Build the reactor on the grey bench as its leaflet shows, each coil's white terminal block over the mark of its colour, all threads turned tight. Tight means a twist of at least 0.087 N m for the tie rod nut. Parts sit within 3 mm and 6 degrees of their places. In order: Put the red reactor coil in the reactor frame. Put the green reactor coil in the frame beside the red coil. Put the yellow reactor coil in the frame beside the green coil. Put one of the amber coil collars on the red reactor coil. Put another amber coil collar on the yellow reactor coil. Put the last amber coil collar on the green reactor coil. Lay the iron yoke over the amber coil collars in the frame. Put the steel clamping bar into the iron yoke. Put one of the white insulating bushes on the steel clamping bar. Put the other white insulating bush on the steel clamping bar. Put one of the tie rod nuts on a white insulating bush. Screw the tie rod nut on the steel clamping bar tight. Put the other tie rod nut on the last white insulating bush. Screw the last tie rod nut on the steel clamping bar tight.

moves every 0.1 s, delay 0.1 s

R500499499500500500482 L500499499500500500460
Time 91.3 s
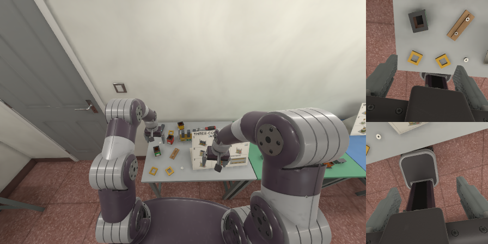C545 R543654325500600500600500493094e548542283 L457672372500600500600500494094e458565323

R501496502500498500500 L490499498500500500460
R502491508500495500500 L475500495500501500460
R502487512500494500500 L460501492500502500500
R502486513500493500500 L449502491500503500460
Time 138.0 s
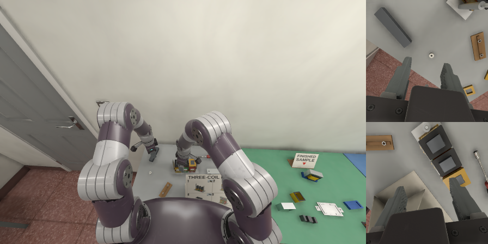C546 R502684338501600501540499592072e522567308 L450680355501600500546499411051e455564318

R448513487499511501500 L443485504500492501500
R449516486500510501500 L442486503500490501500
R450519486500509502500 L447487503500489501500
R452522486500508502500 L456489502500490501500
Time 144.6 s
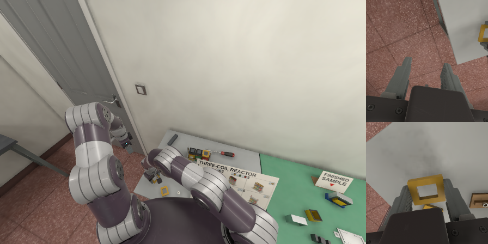C545 R457716332499600500562501578053e492604305 L417672358500600500563500423051e436563315

R541473526500496499500
R542473527500495499500
R542473527500495499500
R543473527500494499500
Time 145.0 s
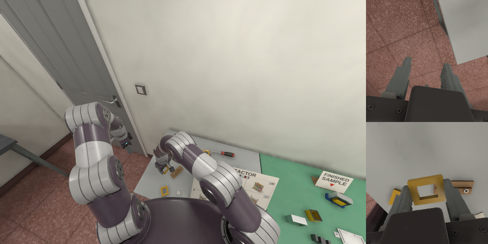C545 R476704344499600500557501582053e506590313 L416672357500600500563500423051e436563314

R543475527500493499500
R543475527501490499500
R543476527501488499500
R544476527500487499500
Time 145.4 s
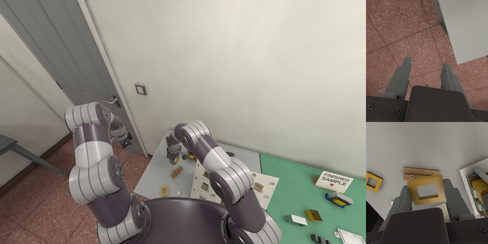C546 R494694355499600500546500589053e518582318 L416672357500600500563500423051e436563314

R544477527500488499500
R545480529500490499500
R545485529500491499500
R538494525500493500500
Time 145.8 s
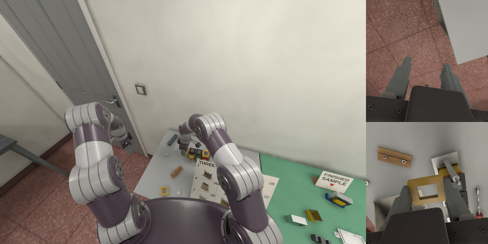C546 R509686365500600500533500594053e527579321 L416672357500600500563500423051e436563314

R530502521501494500500
R517505511
R507502504
hold
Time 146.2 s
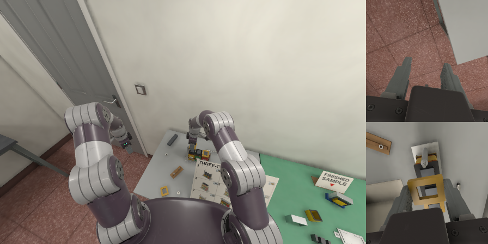C546 R521686374500600500525500597053e534581325 L416672357500600500563500423051e435563314

hold
R500512499
R499525499
R499532499
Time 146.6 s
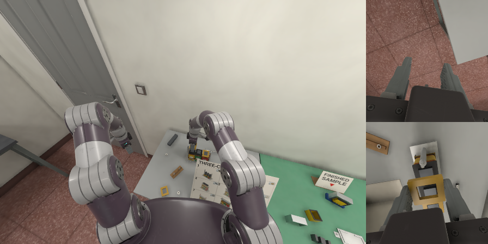C545 R521689374500600500525500597053e533585327 L416672357500600500563500423051e436563314

R500531499
R501523499
R501513499501500500500
R501507499
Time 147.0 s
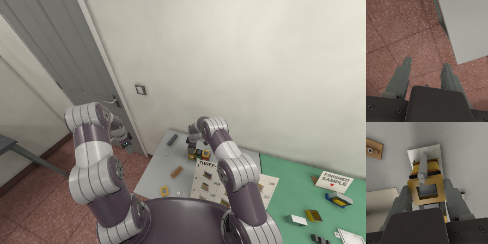C546 R521700374500600499525501597053e533591329 L416672357500600500563500423051e436563314

R500505499
R500503499
hold
hold
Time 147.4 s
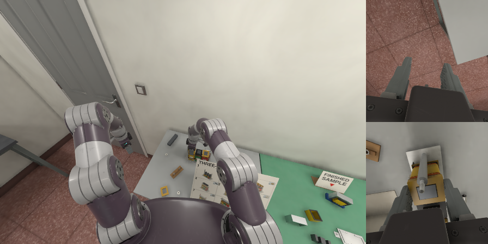C546 R521703374500600500525500597053e532593329 L416672357500600500563500423051e436563314

R501500499500500500514
hold
hold
hold
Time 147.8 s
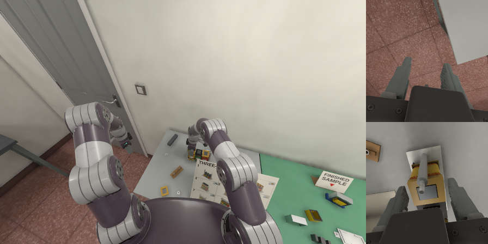C546 R521703374500600500525500597067e532594329 L416672357500600500563500423051e436563314

R501497499
R500489499
R495480499500498500505
R478479499500494500500
R460484498500490500500
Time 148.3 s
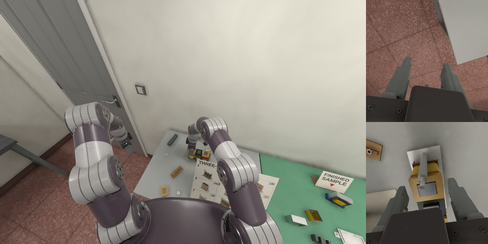C546 R520699374500600500524500597067e532591328 L416672357500600500563500423051e436563314

R452493488500488500500
R454500476500488500500
R461506464500489500500
R468510457500491501500
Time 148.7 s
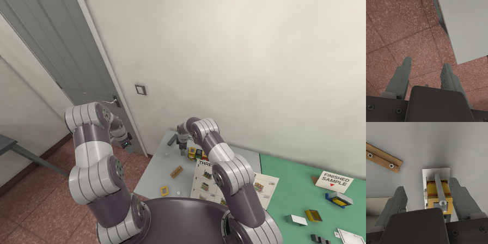C546 R500696368501600500507500600072e519589322 L416672357500600500563500423051e436563314

R472512454500492501500
R473513452500492501500
R475513452500492500500
R477514451499491500500
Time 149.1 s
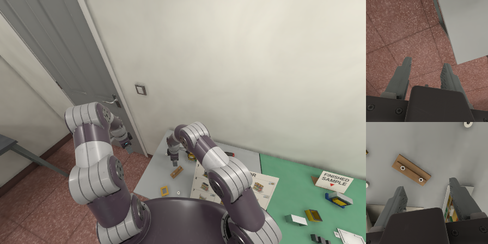C545 R489701352501600501496499600072e512588317 L416672357500600500563500423051e436563314

R480514451499491501500
R481515450499490501500
R482516449500489501500
R483516450500489500500
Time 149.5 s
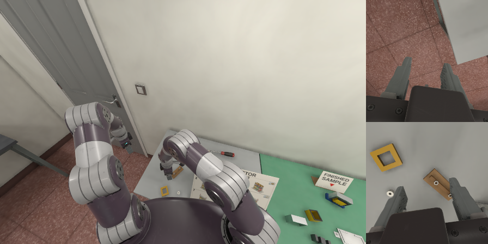C546 R478708330501600501481500598072e500589305 L416672357500600500563500423051e436563314

R486514456499491500500
R490510466499493501500
R495506480
hold
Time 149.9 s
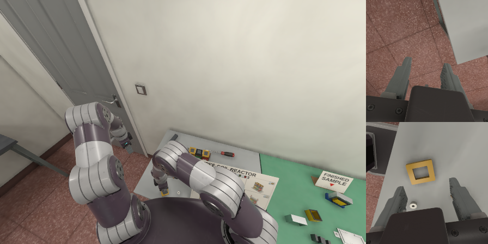C545 R473713314501600501469500595072e494592298 L416672358500600500563500423051e436563315

hold
hold
R501514500
R501528500500499500500
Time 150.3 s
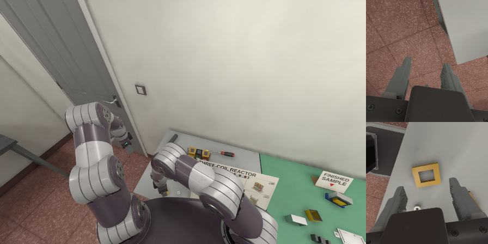C545 R472714313500600500469500595072e493593298 L416672358500600500563500423051e436563315

R501533499
R500527499
R501517499
R501506499
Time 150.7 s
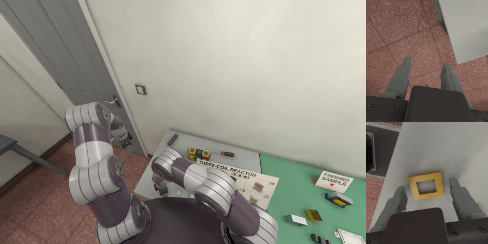C545 R472725313500600500468500595072e492603299 L416672358500600500563500423051e436563315

hold
hold
R501499499500500500460
R501499499500500500460
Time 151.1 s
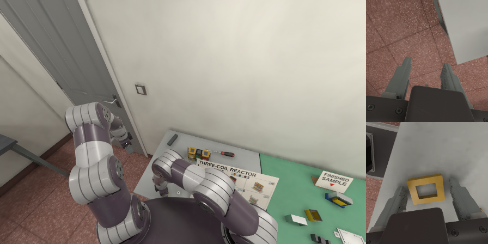C545 R472727313500600500469500595072e491604300 L416672358500600500563500423051e436563315

R501499499500500500460
R501499499500500500490
R501499499500500500490
R501499500500500500490
hold
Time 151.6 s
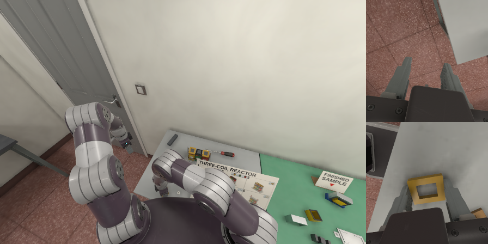C545 R473727313500600500469500595054e492604300 L416672358500600500563500423051e436563315

hold
hold
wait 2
R502490501501501500500
R506479504501503500500
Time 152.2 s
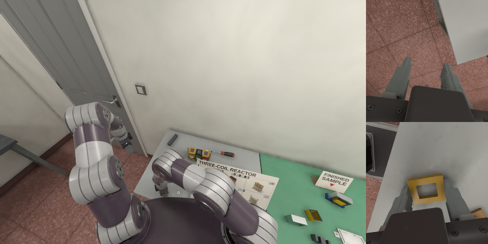C545 R473726314500600500469500595053e492603300 L416672358500600500563500423051e436563315

R513468511500505500500
R521461519499508500500
R525457523499510500500
R526456524500511499500
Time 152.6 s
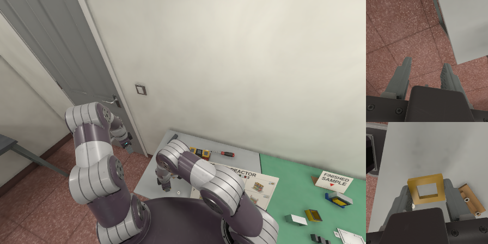C545 R479713319499600500477500597054e497593302 L417672358500600500563500423051e436563315

R526457524500510499500
R526458525500510499500
R528460527500510499500
R530464529500509499500
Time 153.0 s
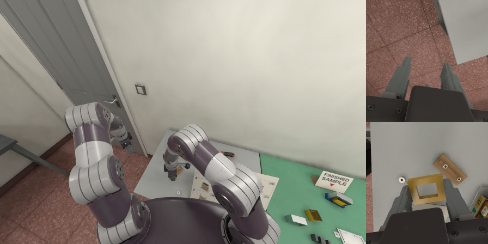C545 R489696330499600500492500600053e509578305 L416672358500600500563500423051e436563315

R534471532500508499500
R537480534500507499500
R540491536500506499500
R541499537501505499500
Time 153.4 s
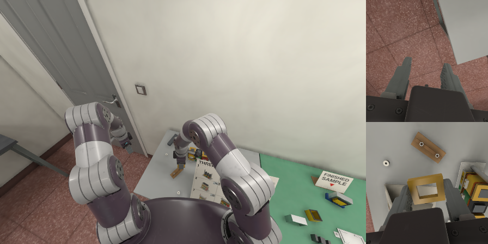C545 R503685343500600499503501600053e520570309 L416672358500600500563500423051e436563315

R541502538501505499500
R542502538501506499500
R542501537501508499500
R541499536501510499500
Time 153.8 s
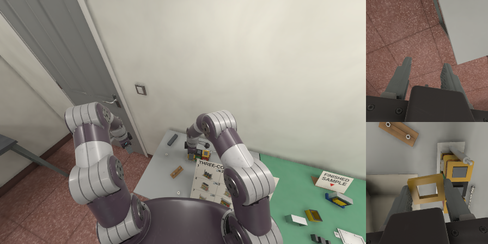C546 R519686359500600500511500599053e531573317 L416672357500600500563500423051e436563314

R536499531501510499500
R530499524501509500500
R518499513501506500500
R507499504
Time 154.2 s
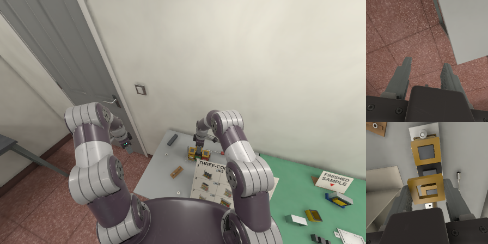C546 R533686370500600500524500597053e539577323 L416672357500600500563500423051e436563314

hold
hold
hold
hold
R501512500
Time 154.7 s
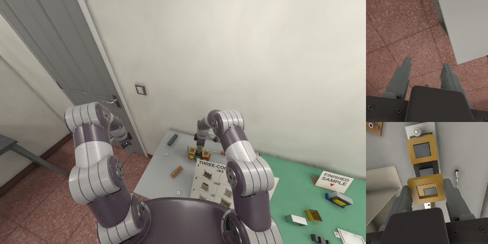C546 R533686371501600500525500597053e541578324 L416672357500600500563500423051e436563314

R501525499
R501533499
R501531499
R501523499
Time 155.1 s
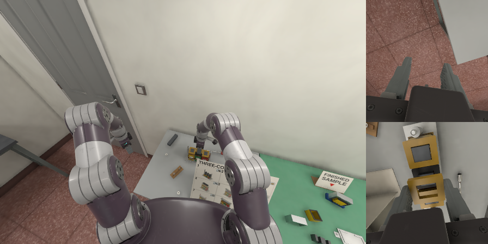C546 R533694371501600500525500597053e540584327 L416672357500600500563500423051e436563314

R501513499
R500507499
R500506499
R501504499
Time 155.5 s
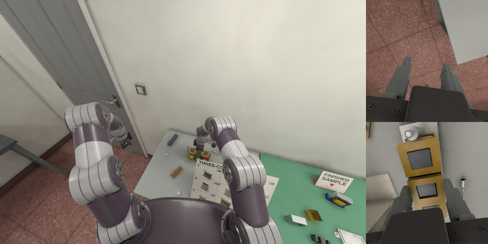C546 R533702371500600500525500597053e540589329 L416672357500600500563500423051e436563314

hold
hold
R501500499500500500514
hold
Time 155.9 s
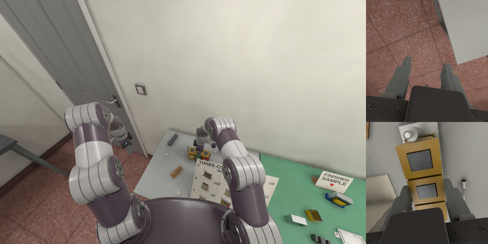C546 R533703371500600500525500597053e540590329 L416672357500600500563500423051e436563314

R501500499
hold
R502493498 L507503500500499500500
R503483498500501500500 L517511504500497500500
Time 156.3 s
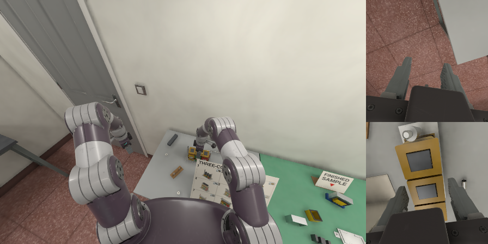C546 R533703371500600500525500597067e540590329 L416672357500600500563500423051e436563314

R510479496500506500488 L529520509500494500500
R521484493500513500500 L538527512500492500500
R529489490500518500500 L543531513500491500500
R531491489500520500500 L544532514501491500500
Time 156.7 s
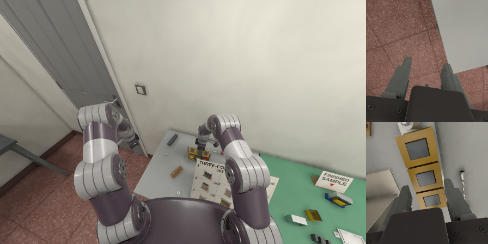C546 R537696370500600500533500594055e543584327 L426680361500600499569500428051e440568320

R530491489500520500500 L544532514501492500500
R528492488500520500500 L544532514501492499500
R526493488499519500500 L543531514501491499500
R524493488499519500500 L543532514501491499500
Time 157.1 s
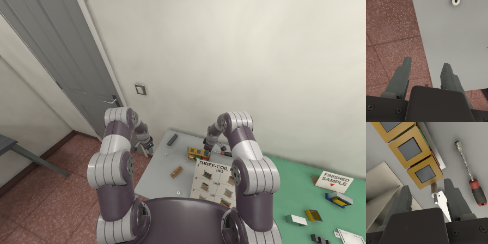C546 R549693365500600501559500581055e550579324 L444694367499600499577500436051e449579329

R524493489500520500500 L540530513501492500500
R523493488500520499500 L535525511501493500500
R522493488499519499500 L524516507501495499500
R520493488500519500500 L512507503
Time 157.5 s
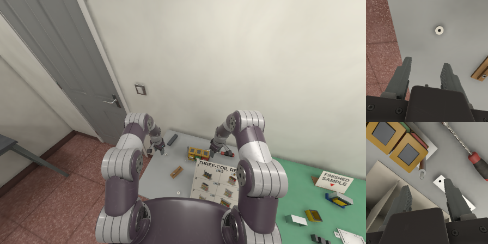C546 R560690360500600500581500558055e557575321 L461707373499600499585500447051e461592335

R519494488500519500500
R518494489500520500500
R517495490499520500500
R516495491500520500500 L500500500
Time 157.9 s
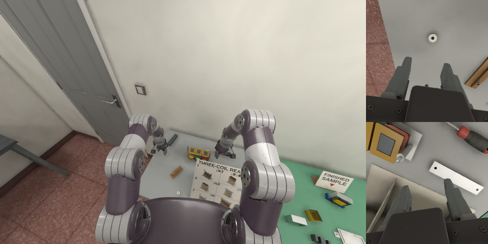C546 R567688356500600500593500537055e561572319 L463708374500600499585500448051e461592336

R515495492500519499500
R513496492500519499500
R511496493500520500500
R509496494500520500500
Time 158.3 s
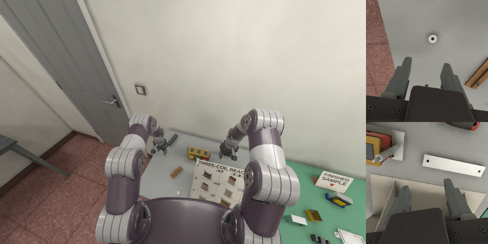C546 R574687353500600500600500506055e565570316 L463708374500600499585500448051e461593335

R508497495499520500500
R508497495499519500500
R508497495500519500500
R507497495500519500500
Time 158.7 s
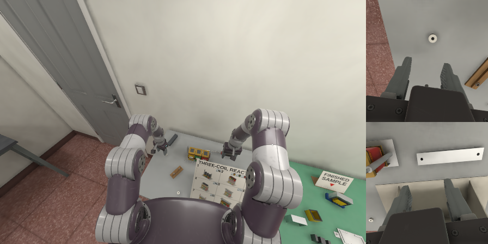C546 R577686351500600500598500480055e567570315 L463708374500600499585500448051e461593336

R507497495500519500500
R508497495500519500500
R508498495500520500500
R508498495500520500500
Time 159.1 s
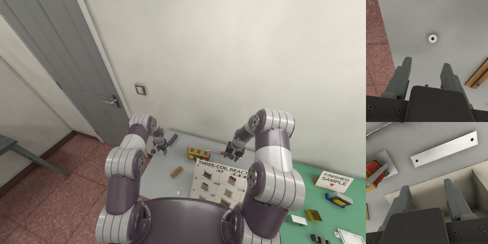C546 R581685349500600500587500451055e569569314 L463708374500600499585500448051e461593336

R507498495500518500500
R506498496500515499500
R504498497500510499500
R501498498500505500500
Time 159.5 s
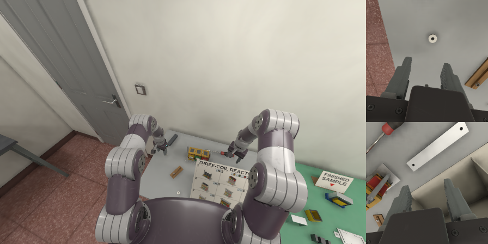C546 R583684348500600500574500432055e571568313 L463708374500600499585500448051e461593336

hold
hold
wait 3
R499500499
hold
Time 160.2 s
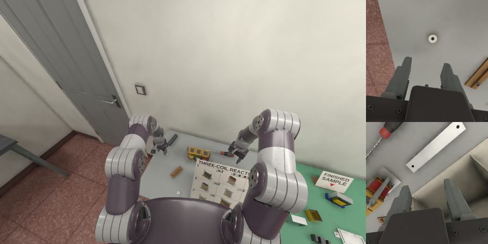C546 R584684348500600500571500429055e571568313 L463708374500600499585500448051e461593336

R499499499
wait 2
B503499500
B514496500
B528492500
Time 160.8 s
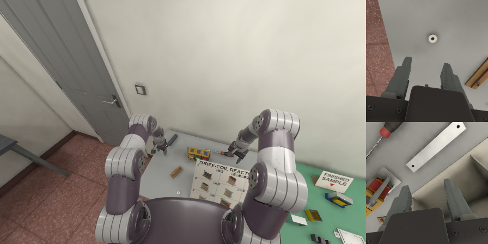C545 R583684348500600500571500429055e571568313 L463708374500600500585500448051e461593336

B541488500
B549486500
B552485500
B550486500
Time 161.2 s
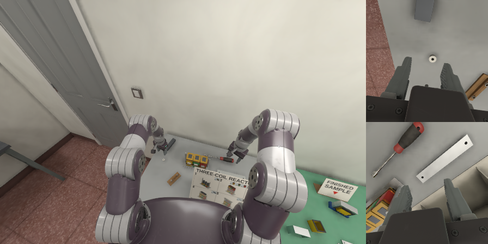C545 R583684348500600500571500429055e571568313 L463708374500600500585500448051e461593336

B542488500
B530491500
L498497495 B515495500
hold
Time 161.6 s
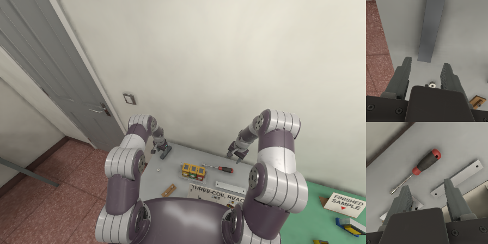C546 R583685346500600499571500429055e570568310 L462709372500600499585500448051e460592333

hold
hold
hold
hold
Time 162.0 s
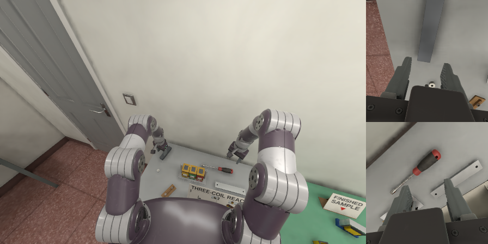C545 R584684348500600500571500429055e571568314 L463708374500600500585500448051e461593337

hold
hold
hold
L503508505
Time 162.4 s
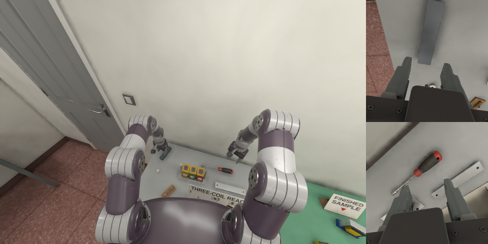C546 R583684347500600500571500429055e570568312 L463709373500600499585500448051e461593335

L507518512
L510529517
L510534518501500500500
L506531511
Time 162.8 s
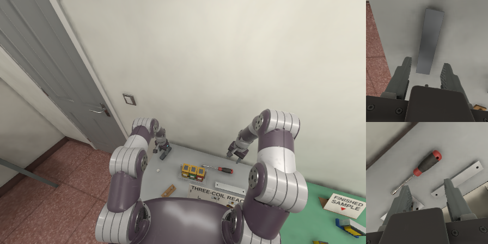C546 R583684348500600500571500429055e571568313 L465715378500600499585499448051e463601338

L502522503
L500512499
L500505499
hold
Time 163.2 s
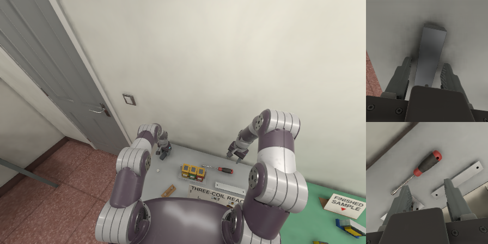C546 R583684348500600500571500429055e571568312 L467726381500600499585500448051e464612340

hold
L500499499500500500460
L499499499500500500460
L499499499500500500460
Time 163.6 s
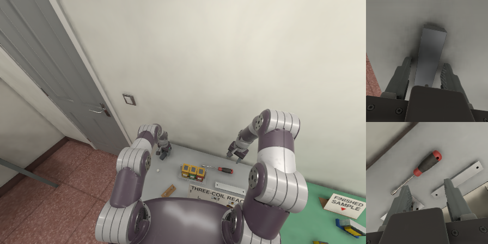C546 R583684348500600500571500429055e571568313 L467726381500600500585500448031e464612340

L499499499500500500490
L500499499500500500490
L500499499500500500490
hold
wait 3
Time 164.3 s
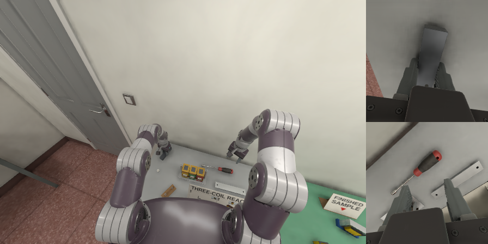C546 R583684348500600500571500429055e571568313 L467726381500600500585500448030e464612340

L502490498501502500500
L506482496501505500500
L514475495500511500500
L520473491500516500500
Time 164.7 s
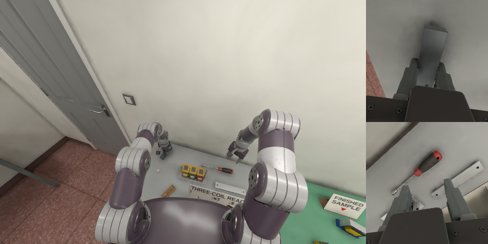C546 R583684347500600500571500429055e571568312 L469722380500600500583500444030e465609339

L523473490500519500500
L524475490500519500500
L524475490500520500500
L524475490500520500500
